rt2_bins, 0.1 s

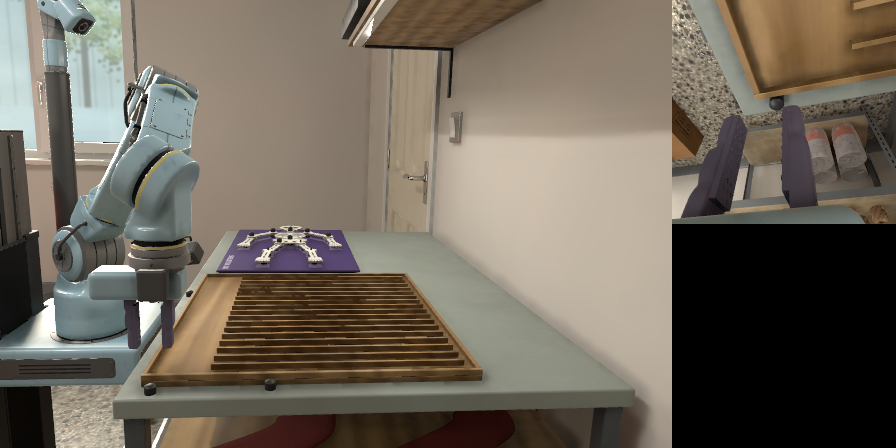R 333 -483 922, 0 0 -100, 100 1 0, 28. Base. Camera 495 -1087 1173, 8 98 -18, 100 -7 2

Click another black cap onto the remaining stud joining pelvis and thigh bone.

0 127 122 121 128 128 126 167 128 128 128
